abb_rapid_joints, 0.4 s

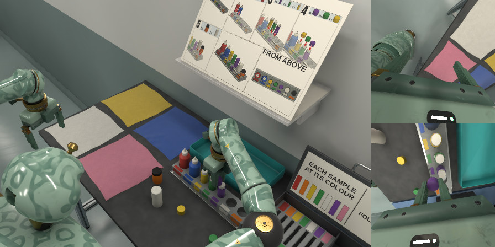R joints 118 40 -90 86 -123 122 -66, 591 -231 136, -1 1 -100, 94 -34 -1, 26. L joints 150 68 -106 115 164 -133 7, 438 331 221, 0 -1 -100, 100 0 0, 110. Torso joints 174. Base. Camera -45 -443 962, 67 35 -66, 46 -89 0
T_ROB_R: MoveAbsJ [117.9,39.7,-89.6,85.7,-123.2,121.9,-65.6], vmax, fine, tool0;
T_ROB_R: g_MoveTo 26.1;
T_ROB_L: MoveAbsJ [149.6,67.7,-105.5,114.7,163.9,-132.7,6.9], vmax, fine, tool0;
T_ROB_L: g_MoveTo 110.0;
Set_torso [173.7];
Set_base [0.0,0.0,0.0];

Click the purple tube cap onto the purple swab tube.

T_ROB_R: MoveAbsJ [115.4,37.9,-90.5,79.7,-123.8,118.2,-68.0], vmax, fine, tool0;
T_ROB_R: g_MoveTo 0.3;
T_ROB_L: MoveAbsJ [149.6,67.7,-105.5,114.7,164.0,-132.7,6.9], vmax, fine, tool0;
